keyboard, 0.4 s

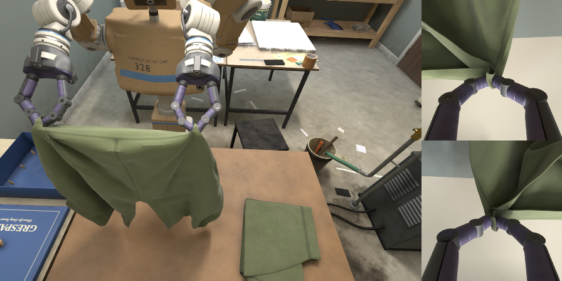R -326 300 301, -1 54 -84, 100 0 -1, 0, tips 0 -7 144, 0 9 143. L -19 300 297, -1 54 -84, 100 0 -2, 0, tips 0 7 143, 0 -9 143. Base. Camera 1630, 3 75 66, 100 -4 0

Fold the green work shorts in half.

R> a1 f16 s53 k7 L> f16 s53 k7
